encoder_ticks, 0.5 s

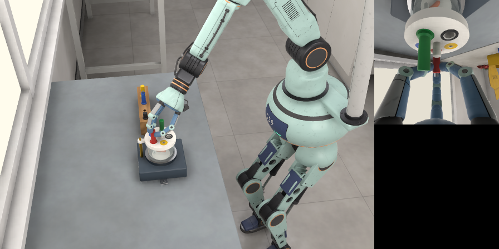R joints 6 21 123 -55 -27 -27, 556 32 174, 69 29 -66, -3 92 38, 13, tips 0 -15 146, 13 7 146, -11 7 145. Torso joints 273. Base. Camera 866 1035 1109, -30 -69 -66, -92 39 0
2116,2287,3444,1422,1739,1738,13,0,-15,146,13,7,146,-11,7,145,273,0,0,2048

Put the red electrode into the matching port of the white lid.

2117,2268,3443,1387,1750,1776,22,0,-20,146,16,9,147,-16,9,145,273,0,0,2048
